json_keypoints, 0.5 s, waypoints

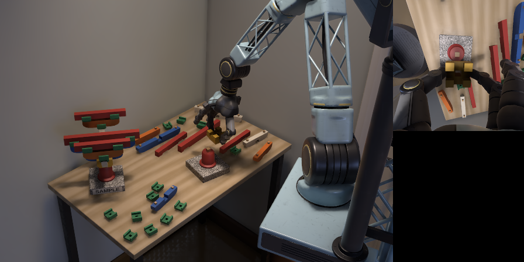R 519 -265 154, 15 10 -98, 85 -51 8, 49, tips 0 -38 175, 30 100 174, 0 35 177, -30 100 175. Camera -102 1186 1226, 36 -74 -56, -89 -45 1
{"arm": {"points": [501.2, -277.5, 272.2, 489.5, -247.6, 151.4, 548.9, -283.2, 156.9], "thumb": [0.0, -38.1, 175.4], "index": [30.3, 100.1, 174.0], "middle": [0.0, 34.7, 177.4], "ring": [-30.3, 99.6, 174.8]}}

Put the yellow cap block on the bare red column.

{"arm": {"points": [501.8, -276.7, 266.9, 496.1, -249.0, 147.1, 543.1, -277.3, 150.9], "thumb": [0.0, -14.9, 169.4], "index": [30.3, 95.1, 176.0], "middle": [0.0, 1.4, 166.3], "ring": [-30.3, 99.3, 175.0]}}
